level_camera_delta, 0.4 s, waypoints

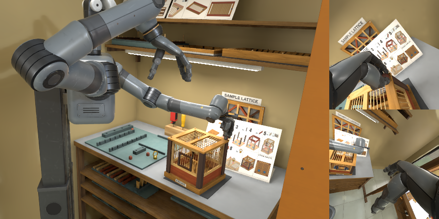R 21 147 875, 0 100 0, 98 0 21, 96, tips 17 -13 122, 29 106 123, 6 107 125, -18 107 121. L 350 506 1269, 2 100 3, -59 4 -81, 11, tips 17 -33 123, 25 -58 125, 6 -61 124, -14 -42 56. Camera 1588, 2 29 96, 100 -6 0

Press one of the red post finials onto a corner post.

R500500500500500500500t500500500i500500500m500500500r500500500 L499513500500500500489t503469487i499517494m500516492r500499501
